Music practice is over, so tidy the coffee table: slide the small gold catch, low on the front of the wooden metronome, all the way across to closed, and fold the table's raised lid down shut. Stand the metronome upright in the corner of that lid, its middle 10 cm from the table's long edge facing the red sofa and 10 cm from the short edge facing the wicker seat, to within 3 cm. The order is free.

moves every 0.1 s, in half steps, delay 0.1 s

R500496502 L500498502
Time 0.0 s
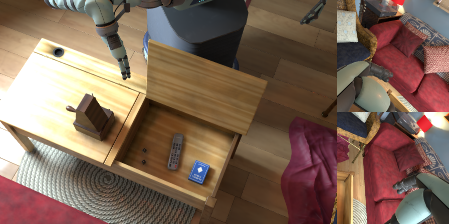C565 R461792423500600500538500407081t513490603i518589604m503590605e406788486 L586749444413544476458461582081t513510603i518411604m503411605e658774502

Rt506503501i500503499m500501500
Rt531522501i501508497m500508499
Rt549548489i503521488m500519496 L500496504
Rt544570472i504527481m500530487
Rt512577460i504524481m500529483
Rt488557467i502514486m500516489
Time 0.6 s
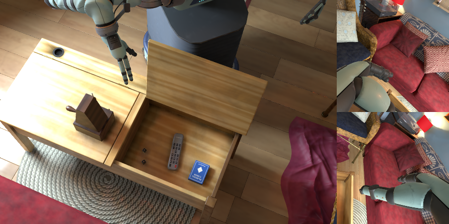C565 R461792423500600500538500407058t566542589i521612591m503613598e406788486 L586749444413544476458461582081t513510603i518411604m503411605e657774502

Rt483529483i501504496m500510492
Rt491508497i500499501m500503497
Rt497502500i499483510m501492505
Rt500499501i498464511m501470513
Rt501498502i498455503m501453508
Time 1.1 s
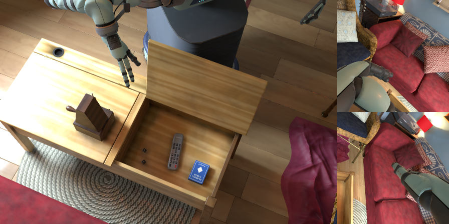C565 R461792423500600500538500407020t552583565i521609591m504621592e406788486 L586749444413544476458461582081t513510603i518411604m503411605e657774502

Rt501498502i498466495m500456499
Rt502498501m500472494
Ri500494496
Rt501499500m500496498
Ri500499499 Lt500499500
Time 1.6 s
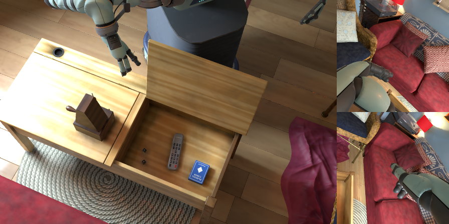C565 R461792423500600500538500407000t554581567i519568589m504571594e406788486 L586749444413544476458461582081t513510603i518411604m503411605e657774502

R502502502500502498500 L502516500498504498500t500494501i500506501m500506500
R506510497500504496500 L504546496496508496500t500489501i500511501m500512500
R507518491497508494500 L505574489495512494500t500485501i500512501m500512500
R509524489497510492500 L507592485495514492500t500487500i500511500m500512500
R509528489499510490500 L507600487493516493500t500495500i500502500m500504500
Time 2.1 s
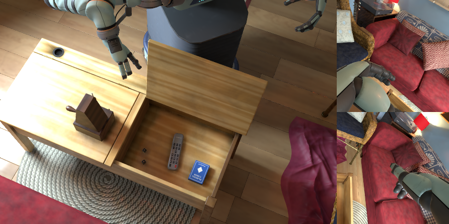C565 R463796422503600499533498406000t554581567i519568588m504571594e406789487 L586761442413546481463465586063t513498605i518423606m503422605e660781503

R509528489499512490500 L505600487493518493500t500492500i500506500m500504500
R509528489497512490500 L505600486493518491500t500496500i500502500m500502500e509572513
R509528487497512490500 L505602486493516491500i500504500m500505500e505570514
R509530487499512490500 L505602486493516493500i500504500m500505500e503566516
R509530487497512490500 L507600485493516493500t500489499i500507500e499562516
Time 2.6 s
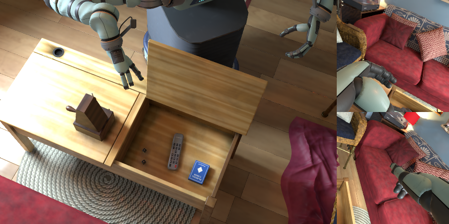C565 R465805417513599497522494403000t554581567i519568588m504571594e405793488 L587791438415552492475473593049t513490605i518429606m504429605e664800508

R509530489497510490500 L508600483495516490500t499500500i500501500
R509528489497510490500 L510600483497516490500t500495500i500503500m500503500
R509530487499512490500 L512600481497516492500t500505500i500498500m500501500
R511530487499512490500 L512598481497514494500i500499500m500499500
R511530489497512490500 L514600479499514492500m500499500
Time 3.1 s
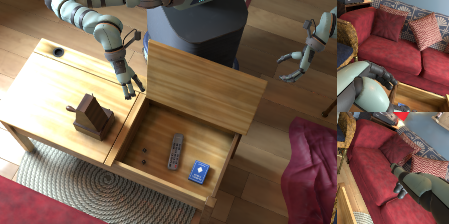C565 R468814413522597494511492401000t554581567i519568588m504571594e405796489 L590820433418558504489478597042t513487604i518432606m504432605e663815512

R509528489497512490500 L514598479499514492500
R509528489499512490500 L506590483499512494500
R511530487499512490500 L495580490499510494500
R511528487497512490500 L478564500497508494500
R511528489497512490500 L463548509e481536494
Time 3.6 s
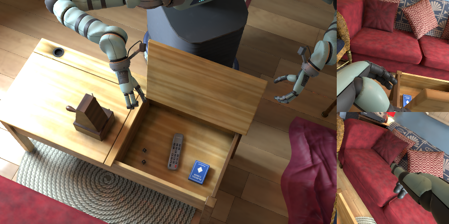C565 R472823409530595490498490401000t554581567i519568588m504571594e405798488 L591846428423562513499479598046t513490604i518431606m504431605e659826511

R513528491497510490500 L453536516
R515526491497510490500 L447530517
R517528488499512492500 L449526517
R519530488499512492500 L457522514
R521530488497510494500 L463512495
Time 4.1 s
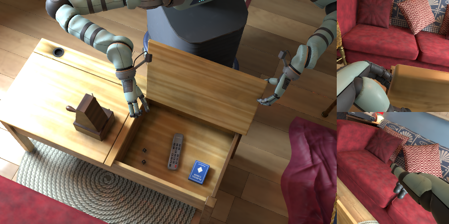C565 R476832405537592484486489402000t554581567i519568588m504571594e406800484 L578856432424563513500479598046t513490604i518431606m504431605e654834510

R523528488498510496500 L471500465
R525530486500510496500 L475496444
R525530486499510494500 L474498436
R525528488497510494500 L474500434
R527528489498510496500 L472504436
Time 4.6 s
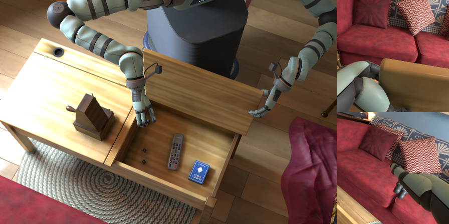C565 R483842400540589480476489404000t554581567i519568588m504571594e408799475 L570858419423563514500479598046t513490604i518431606m504431605e647836499

R529526491500510496500 L474508436
R527524491499510494500 L474512436
R523522492498508496500 L474516438
R521518492498508496500e527474449 L474520440
R516514495500508496500e517502464 L477524442
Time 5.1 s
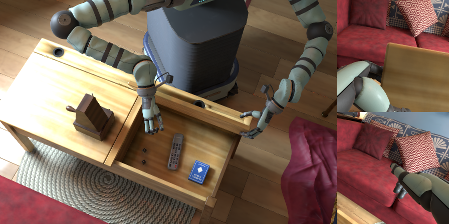C565 R490850397541587474467488406000t554581567i519568588m504571594e414793461 L562862400423563514501479598047t513490604i518430606m504431605e634835484

R512512497500506498500 L477528444i500502500
R512510499500504498500 L479526452
R512506499 L482522461
R508502501500502498500 L490512477i501503500
hold
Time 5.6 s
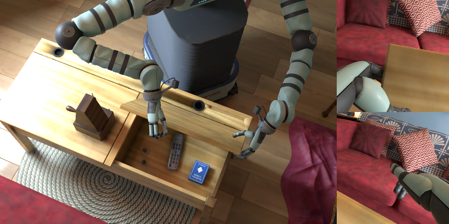C565 R494854395542586472462489408000t554581567i519568588m504571594e417799455 L556871386423563514500478598047t513490604i517430605m504431605e618834473

hold
R498496504 Li501503500
hold
R498496504 L500494504
R499494506 Li501503500
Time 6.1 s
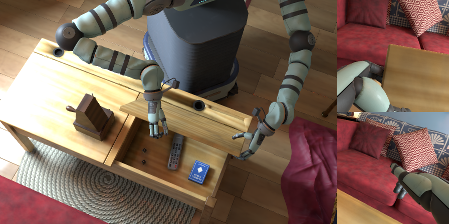C565 R494854395542586472462489408000t554581567i519568588m504571594e417801455 L556871386423563514500479598046t513490604i518431605m504431605e616834472

R497492506 Li501503500
hold
Li501503500
hold
R500498504
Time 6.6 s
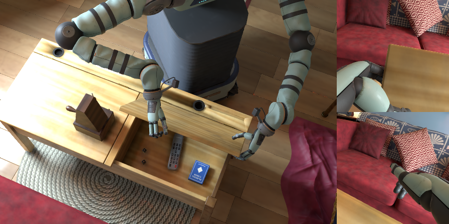C565 R494854395542586472462489408000t554581567i519568588m504571594e417800455 L556871386423563514500479598046t513490604i518432605m504431605e616834472

R503510510
R503524516
R504534520
R508536525e504552504
R508528525
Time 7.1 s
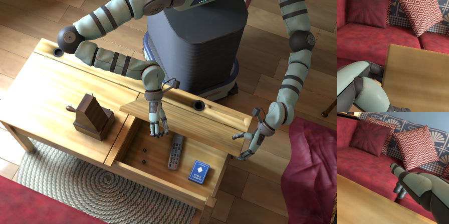C565 R495860398542586472462489408000t554581567i519568588m504571594e416807456 L556871386423563514500479598046t513490604i518432605m504431605e616834472

R508516521
R506504518 L508494501498494500500i500502500
R503494514 L520498498498488500500
R501494506 L535504493500480500500
R500500498 L549510487500472500500
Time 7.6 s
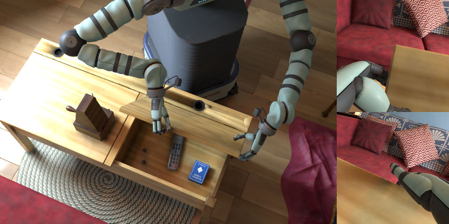C565 R496864402542586472462489408000t554581567i519569588m504571594e417814458 L559872384423563509494479598045t513490604i518433605m504431605e617834473

R492516481502500500500 L556518493498466500500i500499500e514524523
R484536461504500498500 L554518501498466500500i500498500e519530530
R479552452506500497500i500497499 L548502524494478501500
R477562446508500497500 L542484546488490501500
R477568448508500497500i501496499 L539472557484496501500
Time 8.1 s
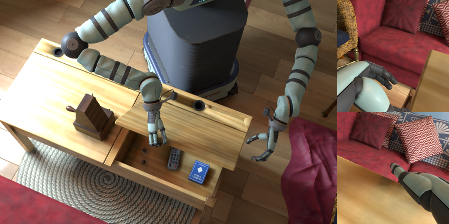C565 R493875393544587476462494408000t554581567i519570588m504571594e418817457 L573875385423563487469482593046t513490604i518432605m504431605e625840481

R478572454506500497500e521540490 L538470559484500501500
R482576457506500497500i501496499e525544488 L536470559486500501500
R484580461508500497500i500495499e529550487 L536470559486500503500
R485582467506500497500e533552487 L538474559486500503500
R487582471506500497500e537550487 L535474555486500501500
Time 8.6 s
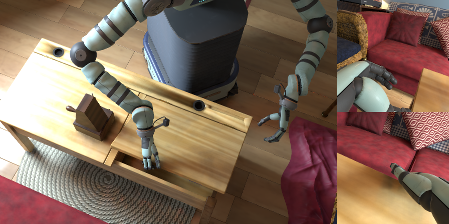C565 R487898380547587483462503408000t554581567i520569588m504571594e423828455 L584868400423559476467495594046t513490604i518432605m504431605e639845499

R490584479506502497500e541550488 L522480538490500501500
R492584483506502497500
R495576488506500497500i500496498
R497564494504500498500 L500498502
R498550498502500500500
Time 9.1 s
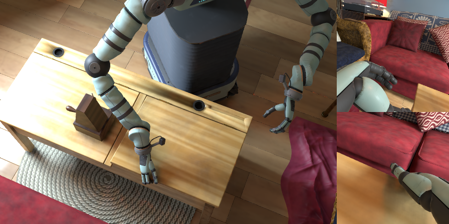C565 R485922375550586490462512408000t554581567i519567588m504571594e434840451 L587865406423558473467500594046t513490604i518432605m504431605e644846508

R500538502500500500500
R500528502500502500500
R500520502
R500516504498500500500i501498500
R500514502500500500500m500500499
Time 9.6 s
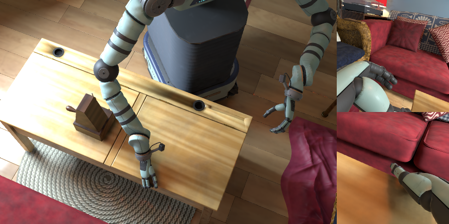C565 R485933375551586492462514409000t554581567i519566587m504571594e441846450 L587865406423558473467500594046t513490604i518432605m504431605e644846508

R493508487
R487502467
R484480461i500501500
R485454471i499502500
R487432493496500498500m500500501
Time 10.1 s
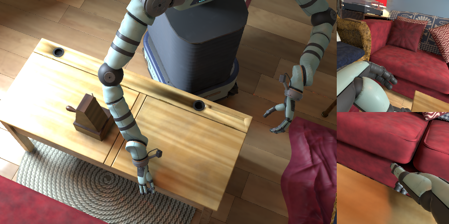C565 R482932368551586492462514409000t554581567i520565588m504571593e445845445 L588865406423557473467500594046t513490604i518432605m504431605e644846508

R485420511493502495500i500502501e441458515
R480422522493502491500
R479432528493502491500
R482446526493502491500
R488460519493500493500
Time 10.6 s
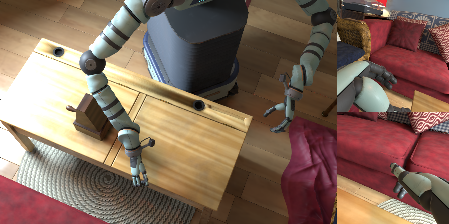C565 R477914372555582486461511409000t554580567i520568588m504571594e430834450 L587865406423557473467500594046t513490604i518432605m504431605e644847508

R493476511496500496500
hold
R500494502
hold
hold
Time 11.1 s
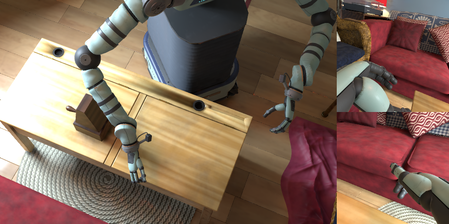C565 R476910373557580484461510409000t554580567i520568588m504571594e426832454 L587865406423557473467500594046t513490604i518432605m504431605e644847508

hold
R502496502 L500496504
L502494504
R502496502 L502494504
hold
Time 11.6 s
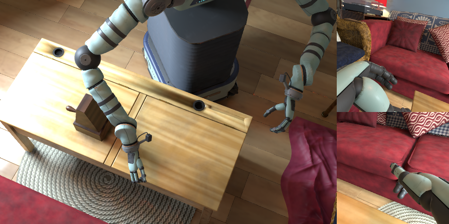C565 R476910373557580484461510408000t554580567i520568588m504571594e426832454 L588865406423557473467500594046t513490604i518432605m504431605e645846508

hold
hold
Rt504495503i499501503m500498499
Rt510474517i497507511m500490496
Rt500447532i495515515m500474484
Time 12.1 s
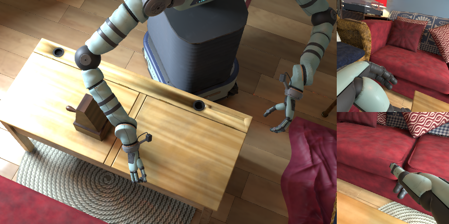C565 R476910373557580484461510408000t556578568i519568590m504570593e426832454 L588865406423557473467500594046t513490604i518432605m504431605e645846508

Rt472427534i495516512m501470475
Rt452432523i495513505m501477475
Rt461455508
Rt474476498
Rt490489497m500499497
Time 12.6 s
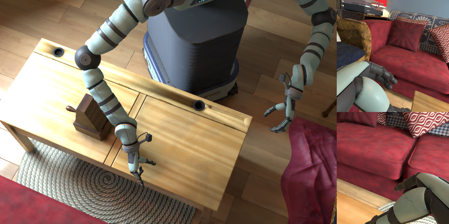C565 R476910373557580484461510408053t521497605i513588604m505537565e426832454 L588865406423557473467500594046t513490604i518432605m504431605e645846508

Rt494495498
R497490506
R486470517496496498500m500500499
R471450531494492497500
R460434542491490495500
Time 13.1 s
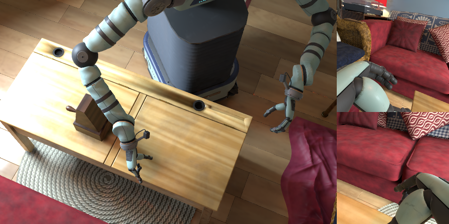C565 R474906375558580484463509408060t513489603i512587604m505537563e424830456 L588865406423557473467500594046t513490604i518432605m504431605e645846508

R454424546491488493500
R454420548489488493500
R456420550489486493500
R454420550489486493500
R454418548489488493500
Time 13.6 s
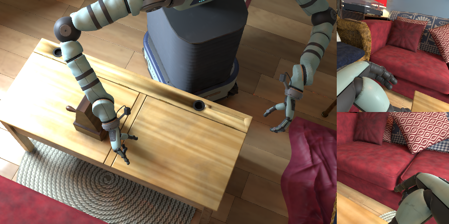C565 R462885388564575484474502403060t513489603i512587604m505537562e411813470 L588865406423557473467500594046t513490604i518432605m504431605e645846508

R452420549489488493500
R452420549489486493500
R450420551489486493500
R447426553489488493500
R441436554487486493500e496470563
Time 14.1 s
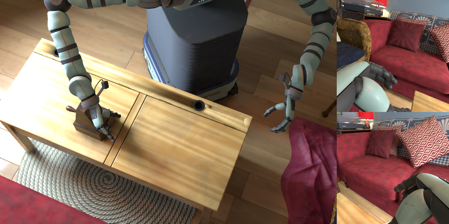C565 R449864402570570486486494401060t513489603i512587604m505537562e405796487 L588865406423557473467500594046t513490604i518432605m504431605e645846508

R433448558489490493500e498484566
R425466561495502490500
R420482564501514490500
R417500562503522490500
R421516560505524489500
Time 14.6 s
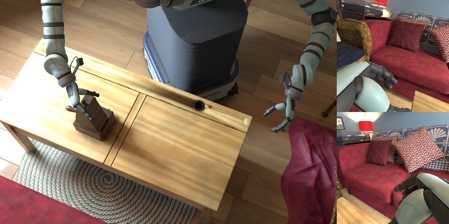C565 R429855418575564481483490402060t513489603i512587604m505537562e405789507 L588865406423557473467500594046t513490604i518432605m504431605e645846508

R423526557505524491500
R425530555505522491500
R430530551505520491500
R438528544505518493500
R453520534504514496500
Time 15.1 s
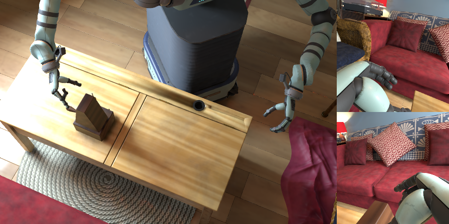C565 R408863432575558468462497407060t513489603i512587604m505537562e407794519 L588865406423557473467500594046t513490604i518432605m504431605e645846508

R468512523504510498500
R485504511
R498498504
hold
hold
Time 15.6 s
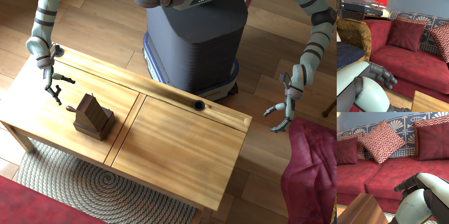C565 R402866436574557465457500410060t513489603i512587604m505537562e407795520 L588865406423557473467500594046t513490604i518432605m504431605e645846508

hold
hold
hold
hold
R500496502
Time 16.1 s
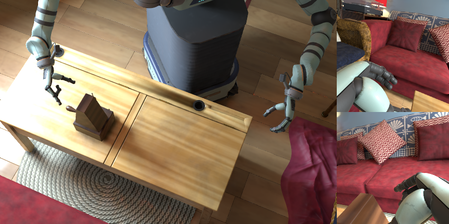C565 R402866436574558465457500410060t513489603i512587604m505537562e407795520 L588865406423557473467500594046t513490604i518432605m504431605e645846508

hold
hold
hold
hold
hold
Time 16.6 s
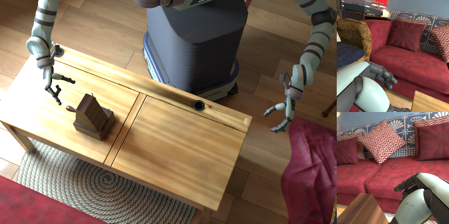C565 R402866436574558465457500410060t513489603i512587604m505537562e407795520 L588865406423557473467500594046t513490604i518432605m504431605e645846508

hold
hold
hold
hold
hold
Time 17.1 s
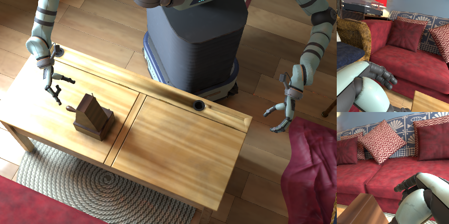C565 R402866436574558465457500410060t513489603i512587604m505537562e407795520 L588865406423557473467500594046t513490604i518432605m504431605e645846508

hold
hold
hold
hold
hold
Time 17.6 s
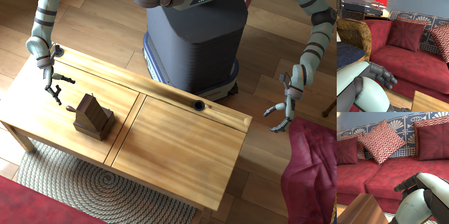C565 R402866436574558465457500410060t513489603i512587604m505537562e407795520 L588865406423557473467500594046t513490604i518432605m504431605e645846508

hold
hold
R520508494
R537520489500502500500
R541526486
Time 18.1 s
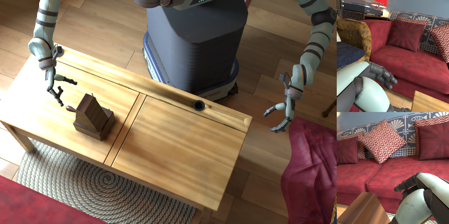C565 R405867434574558465457500410060t513489603i512587604m505537562e407796520 L588865406423557473467500594046t513490604i518432605m504431605e645846508

R541524486
R535522489 L500496502
R529518489
R523512492
R518508494
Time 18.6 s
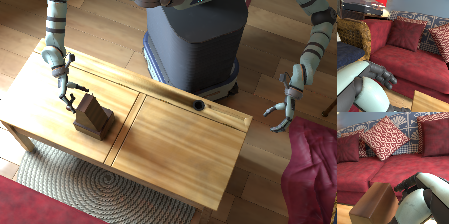C565 R414874431574557464456500410060t513489603i512587604m505537562e408803520 L588865406423557473467500594046t513490604i518432605m504431605e645846508

Ri501502499
hold
hold
hold
hold
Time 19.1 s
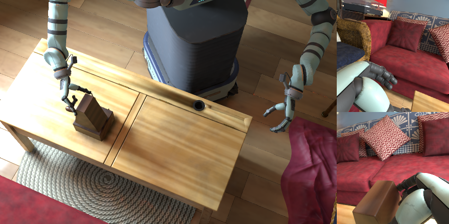C565 R415875430573558464456500410061t513489603i513589604m505537562e408804520 L587865406423557473467500594046t513490604i518432605m504431605e645846508

hold
hold
hold
hold
hold
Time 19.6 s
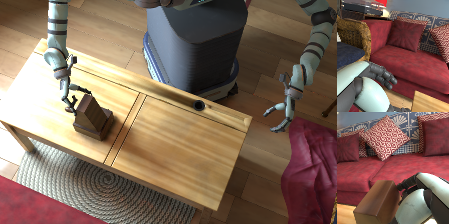C565 R416875430573558464456500410061t513489603i513590604m505537562e408804520 L588865406423557473467500594046t513490604i518432605m504431605e645846508

hold
hold
Ri500499500
Ri500498501
hold
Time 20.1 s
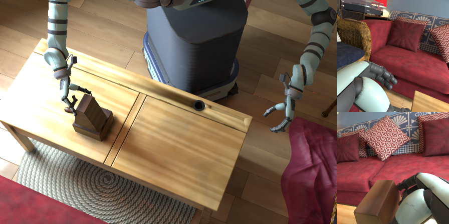C565 R416875430573558464456500410062t513489603i513590603m505537562e408804520 L588865406423557473467500594046t513490604i518432605m504431605e645846508

hold
Rt500510502i500498501
Rt500511502
hold
Rt500506500
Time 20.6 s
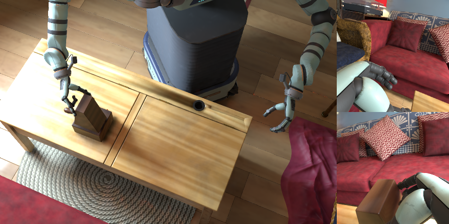C565 R416875430573558464456500410055t513497604i513592602m505537562e408804520 L588865406423557473467500594046t513490604i518432605m504431605e645846508

Rt500504500
Rt500504500
Rt500506500
Rt500507500
Rt500507500
